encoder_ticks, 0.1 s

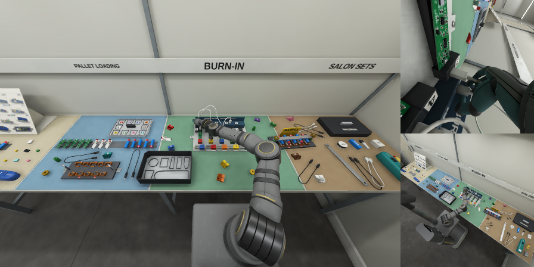R joints 29 84 66 76 1 -11 -141, 713 160 62, 86 -11 -49, 19 98 11, 16, tips 15 19 91, 14 59 91, 5 37 62. Torso joints 548. Base. Head 0 48. Camera 19 159 698, 67 0 -74, 0 -100 0
2383,3007,2799,2916,2057,1923,443,16,15,19,91,14,59,91,5,37,62,548,0,0,2048,2048,2595

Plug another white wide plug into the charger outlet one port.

2410,2942,2796,2985,2120,1916,427,16,15,20,90,14,61,91,5,37,62,548,0,0,2048,2048,2595
